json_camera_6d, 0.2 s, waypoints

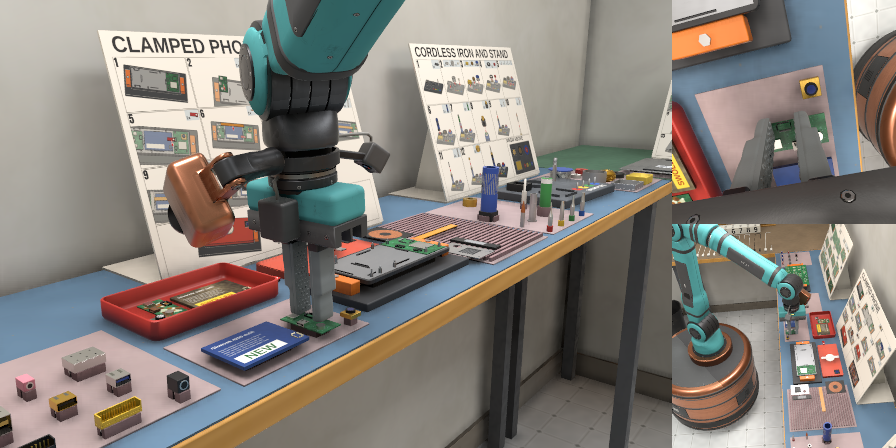R -24 78 618, 5 96 29, 76 15 -63, 19. Camera 248, -1 -97 -24
{"arm": {"position": [-0.024, 0.078, 0.618], "rotation": [0.646, -0.251, 0.721, 0.762, 0.150, -0.630], "gripper": 0.019}}

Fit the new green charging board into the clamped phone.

{"arm": {"position": [-0.024, 0.080, 0.619], "rotation": [0.646, -0.252, 0.721, 0.762, 0.151, -0.630], "gripper": 0.010}}
